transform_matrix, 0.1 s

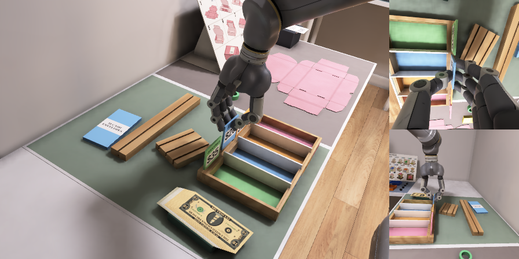R 538 -151 116, 11 -1 -99, 99 -7 11, 0, tips 0 -13 175, 30 9 177, 0 8 178, -30 8 178. Camera 330 522 602, 33 -73 -60, -87 -48 10
matrix: 0.072 0.992 0.108 0.538 0.997 -0.072 -0.007 -0.151 0.001 0.108 -0.994 0.116; gripper: 0.000; thumb: 0.000 -0.013 0.175; index: 0.030 0.009 0.177; middle: 0.000 0.008 0.178; ring: -0.030 0.008 0.178

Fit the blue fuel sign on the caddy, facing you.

matrix: 0.059 0.990 0.128 0.538 0.998 -0.058 -0.015 -0.152 -0.007 0.129 -0.992 0.113; thumb: 0.000 0.010 0.164; index: 0.030 -0.002 0.172; middle: 0.000 -0.005 0.172; ring: -0.030 -0.005 0.172
